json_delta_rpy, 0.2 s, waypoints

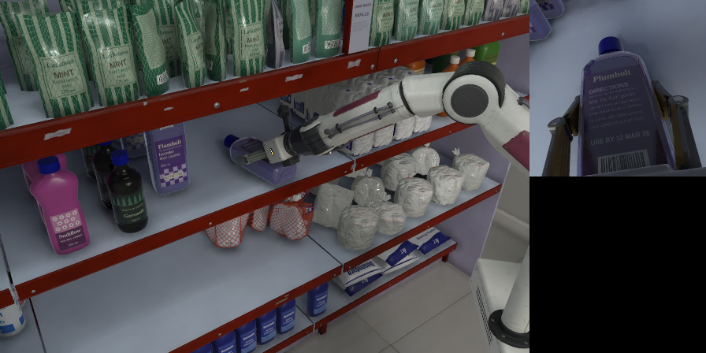R 351 774 982, 51 67 -53, 80 -61 0, 89. Camera -740 520 1600, 83 17 -52, 20 -98 0

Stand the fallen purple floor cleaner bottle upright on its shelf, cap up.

{"arm": {"position": {"x": -1.3, "y": 0.2, "z": 0.9}, "rotation": {"roll": 0.2, "pitch": 0.0, "yaw": 0.0}, "grip": 0.56}}
